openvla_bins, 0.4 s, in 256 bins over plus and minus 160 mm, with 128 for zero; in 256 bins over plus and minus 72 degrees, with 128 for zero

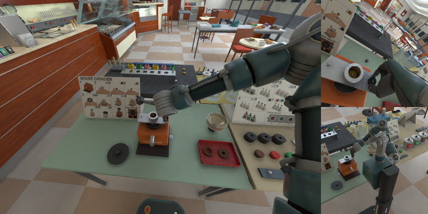R 30 52 556, 0 70 71, 27 -69 67, 10, tips 16 29 125, 16 63 125, 6 45 63, -10 42 56, -22 42 51. Base. Head 6 46. Camera 637, 0 -69 -72

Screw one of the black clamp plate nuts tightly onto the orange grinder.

127 127 128 129 185 187 0 128 128 128 128 129 129 128 128 128 128 129 127 128 128 128 128 128 128 128 128
